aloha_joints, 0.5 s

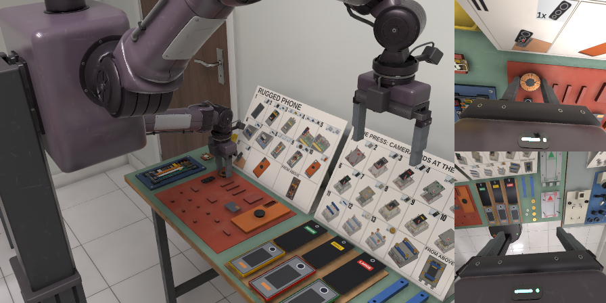R joints -11 132 3 103 -69 38 115, 426 -447 453, 0 0 -100, 0 -100 0, 110. L joints 24 3 8 53 -2 -77 -6, 556 290 21, 0 -1 -100, 1 -100 1, 45. Torso joints 855. Base. Camera -194 -896 838, 48 74 -47, 82 -57 -6
[0.416, 0.058, 0.133, 0.931, -0.031, -1.348, -0.107, 0.41, -0.185, 2.312, 0.053, 1.791, -1.196, 0.664, 2.014, 1.00, 0.855, 0.000, 0.000, 0.000]

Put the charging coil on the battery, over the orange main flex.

[0.371, 0.059, 0.152, 1.040, -0.041, -1.414, -0.115, 0.35, -0.183, 2.312, 0.052, 1.793, -1.197, 0.664, 2.014, 1.00, 0.855, 0.000, 0.000, 0.000]
